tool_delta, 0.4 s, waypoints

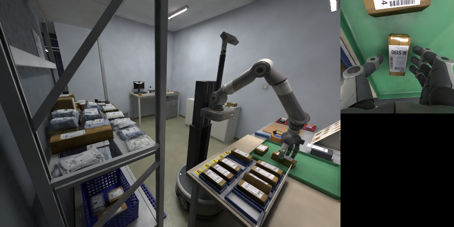R 828 526 744, 0 100 0, 89 1 46, 75, tips 0 -50 176, 30 48 178, 0 48 178, -30 48 178. Base. Camera 1434, 1 31 95, 100 -3 0

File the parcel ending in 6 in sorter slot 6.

R500500490500500506510t500491500i500508500m500508500r500508500 B500500500
